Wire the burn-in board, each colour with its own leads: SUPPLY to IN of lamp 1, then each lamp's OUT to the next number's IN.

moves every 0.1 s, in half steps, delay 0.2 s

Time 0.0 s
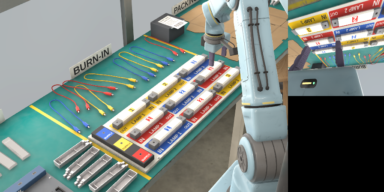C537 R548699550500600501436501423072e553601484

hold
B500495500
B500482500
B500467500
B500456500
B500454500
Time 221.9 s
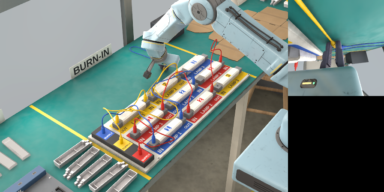C537 R506734601519588544408500539010e538635535

R518410487486504506500
R523404483482504509500
R528400481478504511500
R533400476474506511500e580434506
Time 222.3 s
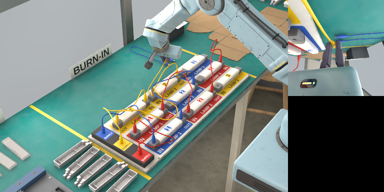C537 R509719599516591537409500540010e549621535

R536406474470506514500
R540414471467506516500
R542426468466506518500
R542442468466506518500
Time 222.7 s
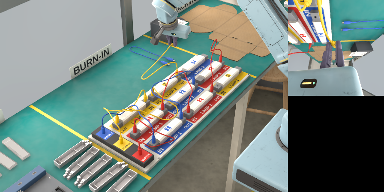C537 R517698594508598518410500544010e566608536

R544460469466508518500
R544472469466508518500
R542484468467506519500
R542490468467506521500
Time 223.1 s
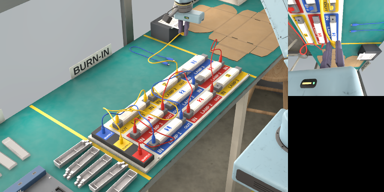C537 R525687587497600496412499548010e577603537

R543494470467508521500
R543494470467508521500
R544494469467506521500
R543496470469506520500
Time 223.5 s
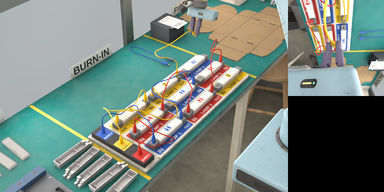C537 R535684580480593469416500554010e592600540

R543498470468506522500e559506517
R543502470470506523500e560512520
R543526473470508523500
R538554475471506521500
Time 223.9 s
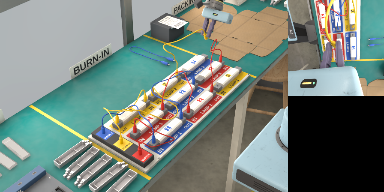C537 R545684573464579450418499558010e605601543

R532578478477504517500
R528594481481504515500
R526598484482506513500
R525596486484504514500
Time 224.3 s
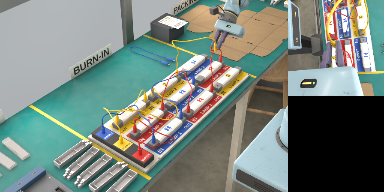C537 R553697567451561438421499561010e614612554

R523580487487504511500e536574548
R516560490489504508500
R507530495
R501512498
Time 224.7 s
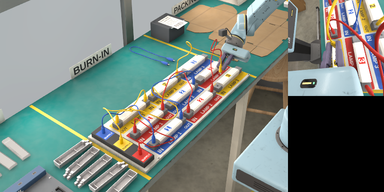C537 R558715565444550433423500564010e619625563

hold
R502500501
hold
hold
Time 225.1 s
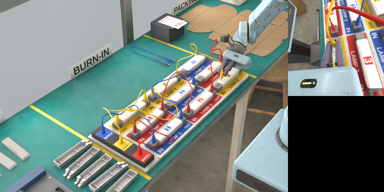C537 R558719564443547433423500564010e621629565

hold
R490504488
R481506476
R480506474498500499500
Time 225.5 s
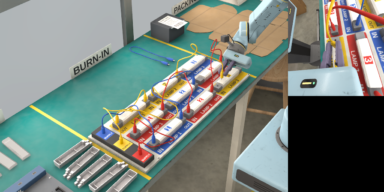C537 R558719564443547433423500564010e621629565

R486506479
R492508489
R497508496
R501506498
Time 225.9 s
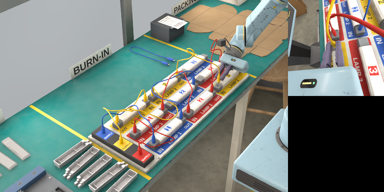C537 R555721559443547432423501564010e618629565

R500508500
R500510500
R500514500
R500518500
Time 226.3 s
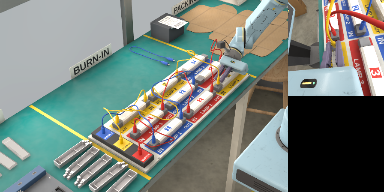C537 R555722559443547432423501564010e618630566

R500522500
R500522500
R501520498
hold
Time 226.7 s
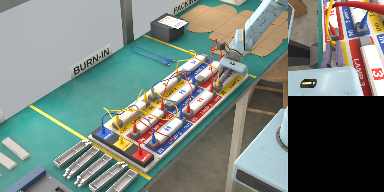C537 R555724559443546432424501564010e618632567

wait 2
R500508500
R500502500503498499510
R500500500
R501500498501500498500
hold
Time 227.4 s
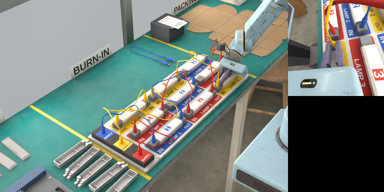C537 R554725559443546432423501564012e618633567

hold
hold
hold
R512478520502502501500
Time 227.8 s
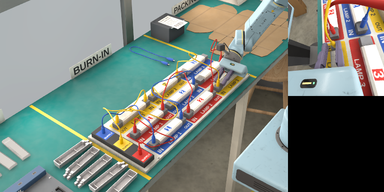C537 R554725559443547432423501564021e618632567

R520452540504504500500
R509426543507510495500
R489410535509514491500e496422451
R479400527510518489500
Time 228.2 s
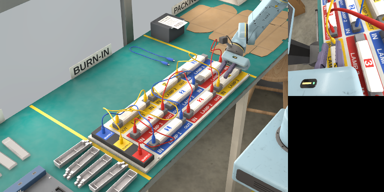C537 R557715565441550436426500567021e619625563

R476400524510520489500
R472400524511522488500
R471408525510522485500
R471432530511524483500
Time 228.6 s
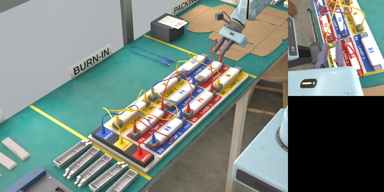C537 R551693571438560450437500578021e615606548

R466456534512528481500
R464480533510530481500
R465496532510528481500
R466502534509528478500
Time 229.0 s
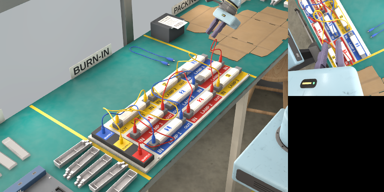C537 R545682577438571466452500588021e609598539

R467502532508530477500
R468502531507528479500
R471502530507528479500
R472504528505526478500
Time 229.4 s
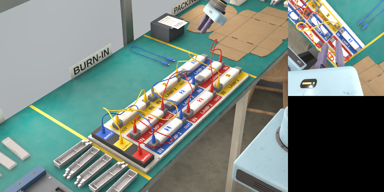C537 R537682585446583486475500597021e597595534

R473502526502526479500
R472502528502526479500e455508495
R472502528502526479500
R472504528500528478500
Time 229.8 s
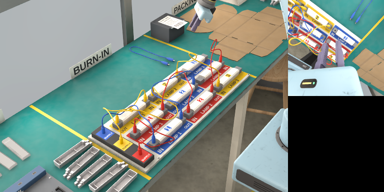C537 R531683591459591498495500600021e587596532

R470502527499528477500
R469504529497530476500
R472504528497530476500
R470508527494530477500
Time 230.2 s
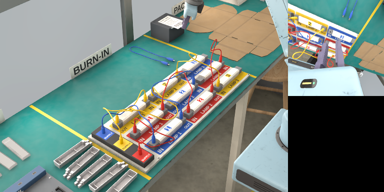C537 R524683598475597504516500599021e574600532

R468516526493528478500
R469530529491528477500
R470542527491528477500
R471560525491528479500
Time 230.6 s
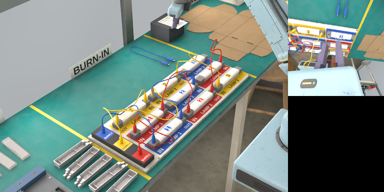C537 R517686604493600502538500593021e560612536

R472574524490528481500
R476590519492522485500
R481600515492516489500
R487604511493512492500
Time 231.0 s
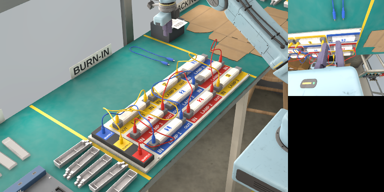C537 R512699608506600496554500584021e550627542

R490602511495512493500
R490586506496510495500
R493562505497506496500
R498532504
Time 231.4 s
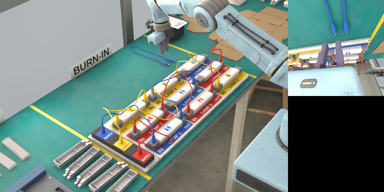C537 R509722611513599490563500578021e544648549

R499510502
hold
hold
R500500500
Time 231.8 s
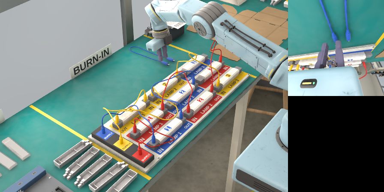C537 R508728611514598489564500577021e543656551

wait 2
R501510503500498500500
R502520505500496500500
R502526505500496500500
R503524504500496500500
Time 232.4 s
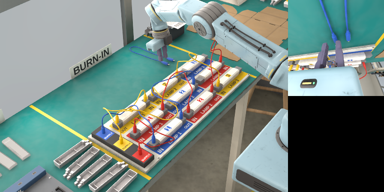C537 R508729612514598489563500578021e543658551

R502518501
R500510500
R500506500
R500504500
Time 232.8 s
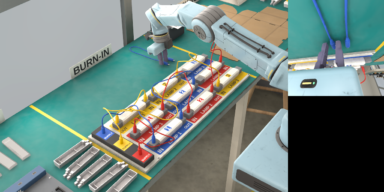C537 R508734612514598490561500579021e543660552

R500502500
hold
R500500500500500500479
hold
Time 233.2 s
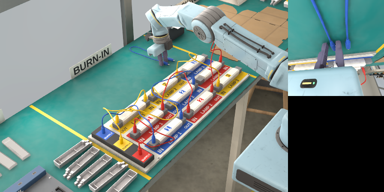C537 R508734612514598490561500579021e543661552

hold
hold
hold
hold
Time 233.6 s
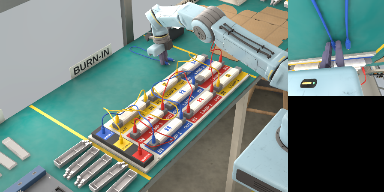C537 R508734612514598490561500579011e543661552

hold
hold
R503496490500488500500
R508494481500474500500
R509494478500468500500e503452486
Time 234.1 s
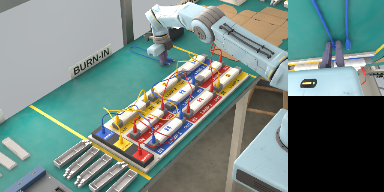C537 R509734612514598490561500580010e543661552

R511498479500468500500
R512498477499468502500
R508498477500468500500
R508502480500472500500
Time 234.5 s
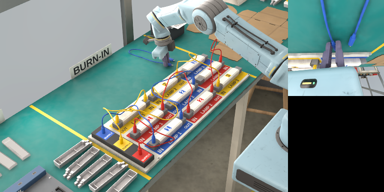C537 R511734607516599494540500592010e543651549

R508506481500476500500
R506504489500482500500
R503502495500490500500
R501500498
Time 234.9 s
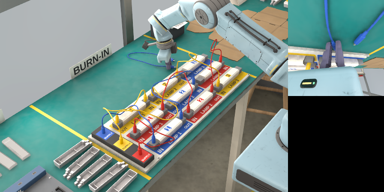C537 R513734603517599497520500598010e543644546

R501500498499498497510
R502500501497498485506
R505498503494500472500
R506500501493500467500
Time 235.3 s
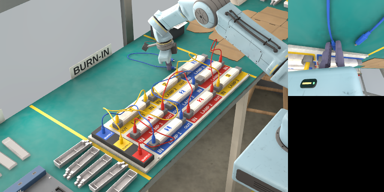C537 R513734603522598496517500599019e542646546

R505500498494500465500
R505504498494500463500
R504506497494500468500
R504506497497500480500
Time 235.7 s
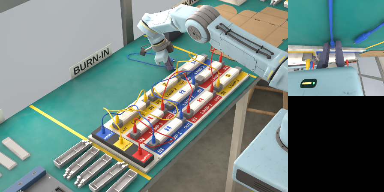C537 R514734603543590492517500599017e537657545

hold
R503508499500500500483
hold
hold
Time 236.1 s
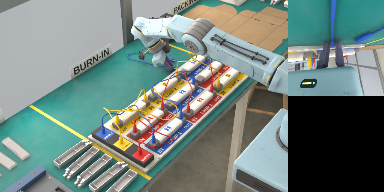C537 R514734603554584491517499599016e535668546

hold
hold
hold
hold
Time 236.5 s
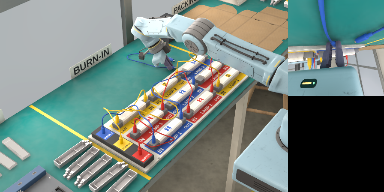C537 R514734603554584492517499599010e535668546

hold
R503480495500500504500
R501450489500496509500
R499416484502492514500
R497404480502492517500
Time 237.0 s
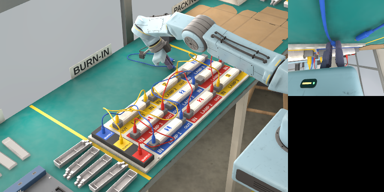C537 R515729601551586492515500599010e535660544

R497398476503490520500
R498398474503486524500
R498404470502484526500
R498410465501484528500e555392463
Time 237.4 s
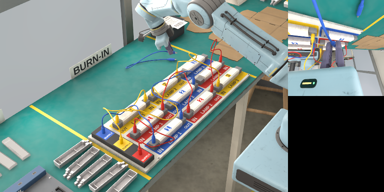C537 R514710597540592497508500600010e538639538

R496422460499484531500e562400464
R497438458498484533500
R495456457497482532500
R497468458497482532500
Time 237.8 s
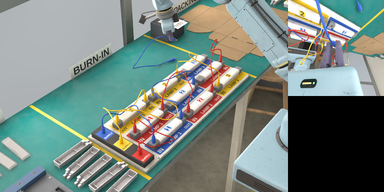C537 R514692589518598501496500600010e549615529

R498480456496482534500
R497486453494482533500
R497490453492482532500
R497494453492482532500
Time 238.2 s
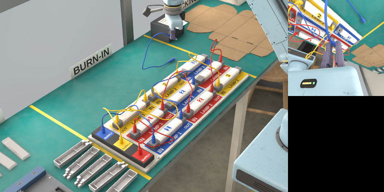C537 R513685577490600499480499598010e565599522

R498494452491482534500
R498494452490482533500
R498498452488482532500
R500500448486482531500
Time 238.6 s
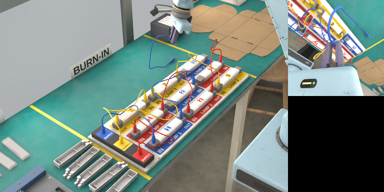C537 R513684567467594489467499594010e576593522

R500500448486482531500
R501500451487482529500
R502508449485482528500
R502516449483482527500
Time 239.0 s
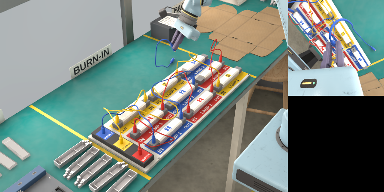C537 R513684557451584476456499590010e583592524

R502526449483484527500
R501538451484484526500
R503558456483484523500e519556580
R502578465484484521500
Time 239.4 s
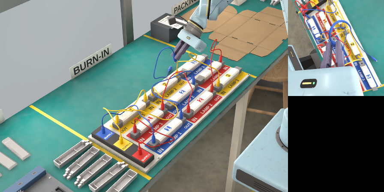C537 R513690544439567458443500582010e590597534

R500596478487488516500
R497598489493494510500
R497586496
R499564502499498502500
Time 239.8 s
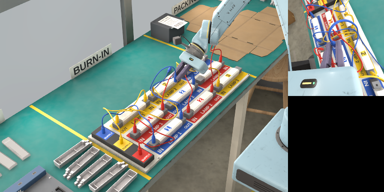C537 R514707538436555447436500577010e592610550

R499532502
R500512500
hold
R500500500
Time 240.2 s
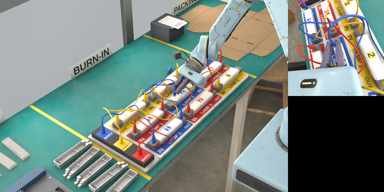C537 R513718538436554445435500576010e590623560

hold
hold
R490504493498500499500
R481508485
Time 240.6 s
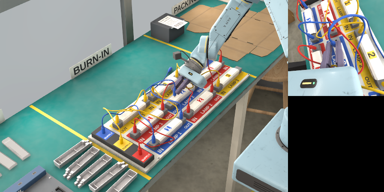C537 R513719538436554446435500576010e590623560

R479510484498500499500
R484508487496500498500
R490508493
R495508497
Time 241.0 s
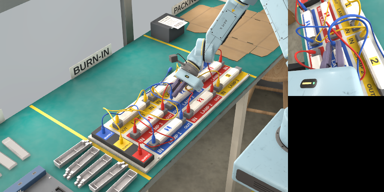C537 R510720536436554445435501576010e587625560

R498508499
R500508500
R500510500
R500514500
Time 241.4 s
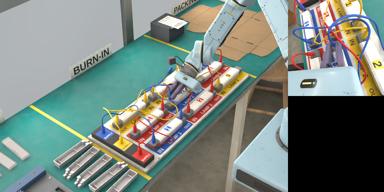C537 R509722535436554444435502576010e585627561

R500518500
R500520500
R500520500
hold
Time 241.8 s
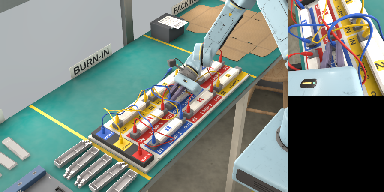C537 R509724535436553444435502576010e585629562

hold
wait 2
R500506500
R500500500501502498510
hold
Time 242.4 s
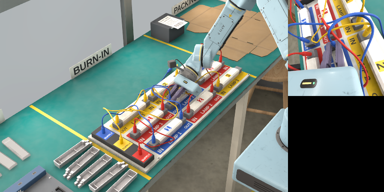C537 R509725535436553444435502576010e585630563

hold
hold
hold
hold
hold
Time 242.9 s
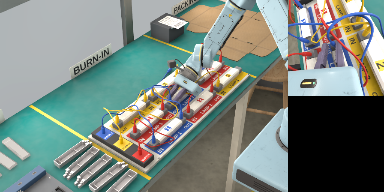C537 R509725535436553445436502577021e585630563

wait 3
R514478516503498499500
R525454534507498499500
R522428541509496496500
R512414538510494489500
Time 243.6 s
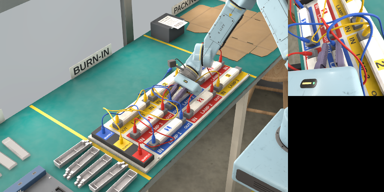C537 R511722537437555445435501576021e587624560

R503408533512494486500
R498404533513494484500
R497404532513494484500
R497406532515494485500e498448438
